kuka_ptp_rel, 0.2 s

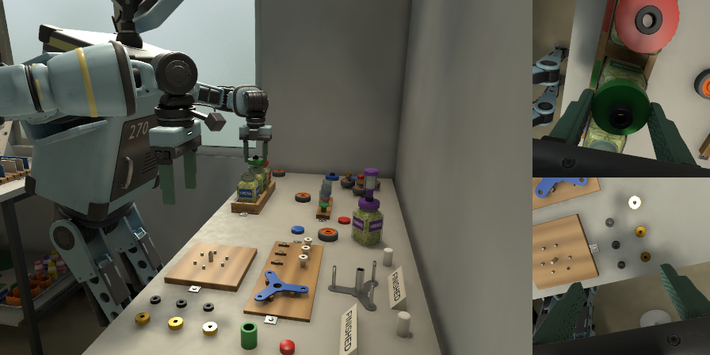R joints 126 77 -100 118 -82 95 -139, 388 -392 266, -1 1 -100, 0 -100 -1, 80. L joints 66 70 -55 132 78 -96 151, 340 314 152, 0 0 -100, 100 6 0, 57. Torso joints 473. Base. Camera 706 -1026 494, -23 93 -28, 97 24 0

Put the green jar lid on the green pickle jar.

R: PTP_REL {A1 -0.02, A2 -0.01, A3 -0.01, A4 -0.05, A5 -0.01, A6 -0.02, A7 -0.05}
L: PTP_REL {A1 0.01, A2 -0.27, A3 -0.08, A4 -0.03, A5 -0.14, A6 -0.10, A7 0.17}
L: GRIP(46.4)
